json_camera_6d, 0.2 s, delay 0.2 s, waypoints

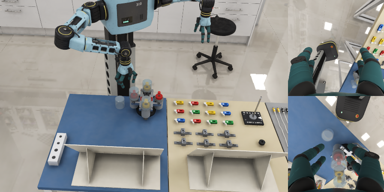R -102 -80 1611, -1 73 68, 77 -43 47, 55, tips 18 -35 131, 19 36 131, -19 36 131, -19 -36 131. L 361 -381 1767, -2 73 68, 21 67 -71, 112, tips 19 66 131, 19 -66 131, -19 -66 131, -19 66 131. Base. Camera 1226, 2 -73 -68
{"right": {"position": [-0.102, -0.080, 1.611], "rotation": [-0.636, -0.527, 0.563, 0.772, -0.430, 0.469], "gripper": 0.055, "thumb": [0.018, -0.035, 0.131], "index": [0.019, 0.036, 0.131], "middle": [-0.019, 0.036, 0.131], "ring": [-0.019, -0.036, 0.131]}, "left": {"position": [0.361, -0.381, 1.767], "rotation": [0.977, -0.129, 0.171, 0.213, 0.671, -0.710], "gripper": 0.112, "thumb": [0.019, 0.066, 0.131], "index": [0.019, -0.066, 0.131], "middle": [-0.019, -0.066, 0.131], "ring": [-0.019, 0.066, 0.131]}, "base": [0.000, 0.000, 0.000]}

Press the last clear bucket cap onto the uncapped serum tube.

{"right": {"position": [-0.139, -0.032, 1.642], "rotation": [-0.723, -0.480, 0.497, 0.691, -0.486, 0.536], "gripper": 0.055, "thumb": [0.018, -0.035, 0.131], "index": [0.019, 0.036, 0.131], "middle": [-0.019, 0.037, 0.131], "ring": [-0.019, -0.036, 0.131]}, "left": {"position": [0.362, -0.380, 1.767], "rotation": [0.977, -0.129, 0.170, 0.213, 0.672, -0.710], "gripper": 0.112, "thumb": [0.019, 0.066, 0.131], "index": [0.019, -0.066, 0.131], "middle": [-0.019, -0.066, 0.131], "ring": [-0.019, 0.066, 0.131]}, "base": [0.000, 0.000, 0.000]}
